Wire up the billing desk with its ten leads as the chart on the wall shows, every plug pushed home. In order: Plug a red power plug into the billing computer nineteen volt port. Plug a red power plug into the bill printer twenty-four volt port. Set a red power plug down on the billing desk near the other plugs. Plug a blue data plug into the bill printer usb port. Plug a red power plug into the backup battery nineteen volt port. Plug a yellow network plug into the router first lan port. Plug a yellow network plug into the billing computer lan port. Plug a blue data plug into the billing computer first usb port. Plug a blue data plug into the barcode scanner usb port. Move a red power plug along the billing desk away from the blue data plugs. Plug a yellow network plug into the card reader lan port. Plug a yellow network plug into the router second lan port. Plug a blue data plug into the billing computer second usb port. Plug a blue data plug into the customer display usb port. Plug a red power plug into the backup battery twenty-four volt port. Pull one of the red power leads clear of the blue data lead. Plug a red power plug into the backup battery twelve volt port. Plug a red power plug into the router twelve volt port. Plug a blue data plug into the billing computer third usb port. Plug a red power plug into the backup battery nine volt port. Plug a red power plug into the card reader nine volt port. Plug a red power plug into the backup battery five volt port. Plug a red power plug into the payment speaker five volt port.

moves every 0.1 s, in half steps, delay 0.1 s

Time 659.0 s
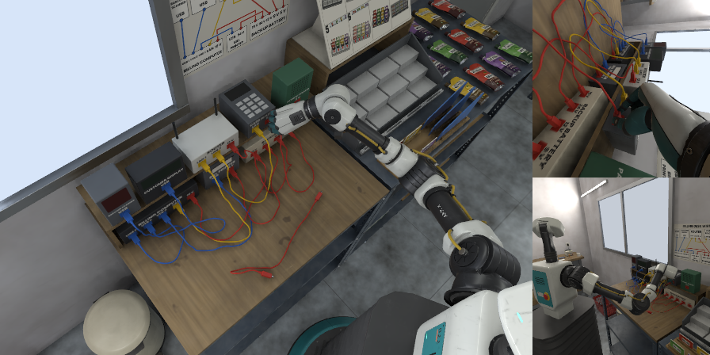C560 R518736441451568554426501432000t518537624i516558625m507545563r490543556l478542551e618720385

R501496494
Rt501534482
Rt500528487i505472486
Rt499520492i504479491m500501499r500501499l500500499
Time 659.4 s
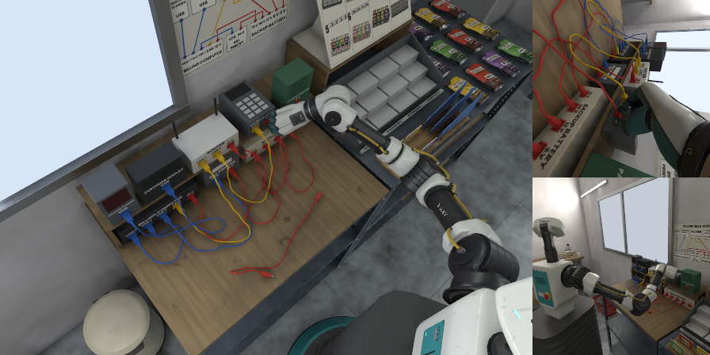C560 R518736441451568555426501433000t517537624i516558625m507545563r490543556l478542551e620720385

Rt499516494i503483493
Rt499512496i502487495
Rt500505499i501495499m500499501r500499500l500500501
Rt500499500i500501500r500499501
Rt500498500i500503500
Rt500496499i500505499
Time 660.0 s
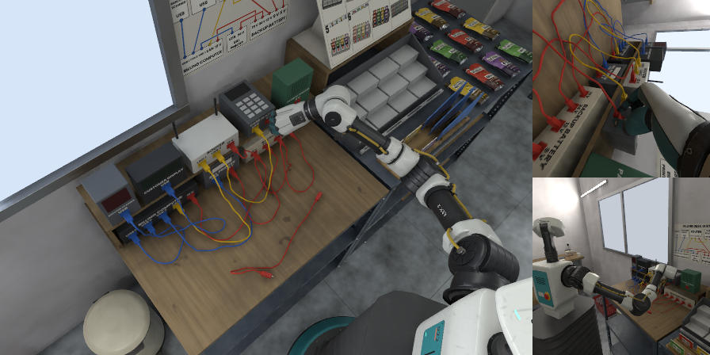C560 R518736441451568555426501433003t516534625i516560626m507545563r490543556l477542551e620720385

Rt499491499i499509499m500501503r500500503l500500501
Rt499492500i499506500m500499504r500499503l501497503
Rt499496500m500498508r500498507l501498506
R504494496m499499508r500499504l501499504
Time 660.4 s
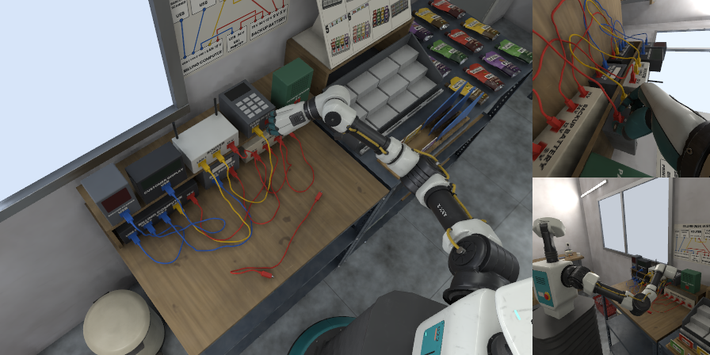C560 R518736441451568555426501433015t515526624i515567625m507544566r490542559l478540553e619720385

R509484491502496496500i500499500m500498504r500500504l501500502
R518472482505492491500m500500502r500500502l500500502
R525462471505488485500m500500502r500500502
R532458461502486480500r500500502l500500502
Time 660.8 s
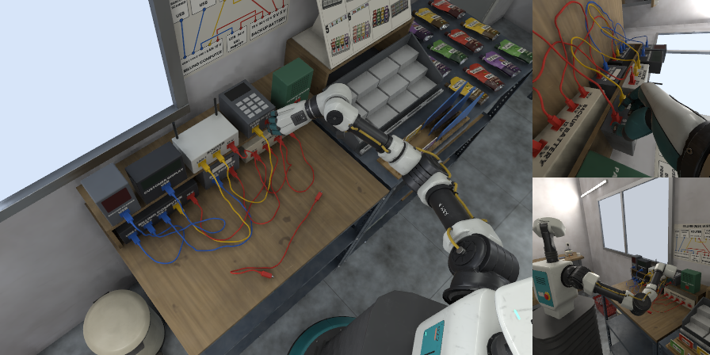C560 R520734440451568555428504431013t515527624i515567625m507542572r490541563l478540557e621718386

R532464457496486476500r500500502
R530472459494486477500m500501501r500499501l501500501
R527482463492488481500r500499501
R523486468492490485500
